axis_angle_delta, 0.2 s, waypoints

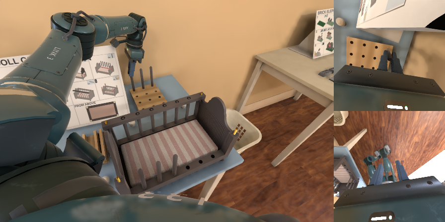R 409 -327 300, -24 6 -97, -25 -97 0, 35. L 510 556 130, -23 14 -96, 51 86 0, 11. Base. Head 36 45. Camera 96 48 512, 57 41 -71, 59 -81 0

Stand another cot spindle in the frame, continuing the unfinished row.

right position: -0.1 0.0 0.0; rotation: 0.80 -0.60 -0.01 0.4
left position: -0.8 -1.7 3.6; rotation: -0.20 -0.96 -0.21 0.8; gripper: 0.0
base: 0.0 0.0 0.0
